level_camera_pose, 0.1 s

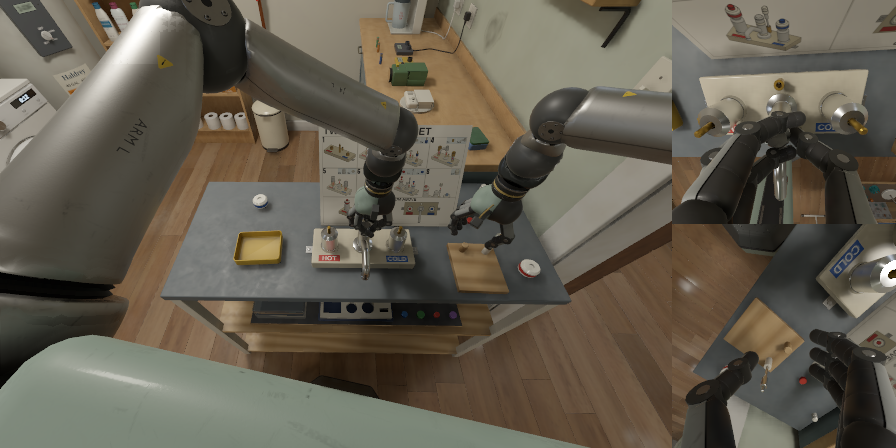R 331 520 357, -1 100 -1, -71 0 71, 59, tips 0 -39 145, 23 37 146, 0 38 147, -23 37 147. L 82 556 405, -4 100 2, 99 5 -14, 23, tips 0 13 144, 23 13 139, 0 -28 147, -23 9 140. Base. Head 11 53. Camera 679, 0 80 60, 100 0 0
R583630339499600499429500571059t500500500i500500500m500500500r500500500 L521639351496600502599505486023t500500500i500500500m500500500r500500500 B500500500 E500500

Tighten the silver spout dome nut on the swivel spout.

R582630339500600499429500571059r500501500 L519639350495600503597506476008t500475486i500499500m500525492r500499500
